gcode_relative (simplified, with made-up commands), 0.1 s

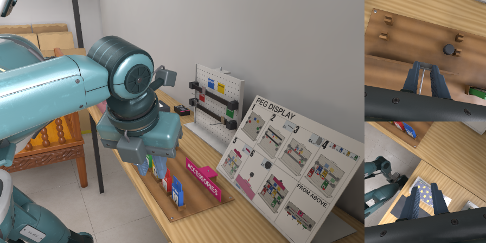R 306 -354 308, 25 34 -91, 79 -61 -1, 22. L 437 299 87, 51 4 -86, 9 -100 0, 21. Base. Camera 196 -765 574, 34 85 -39, 93 -37 0

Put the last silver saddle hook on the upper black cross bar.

T2 G91 G1 X11.5 Y-4.9 Z16.4 A0.0 B0.0 C0.0 S0.0
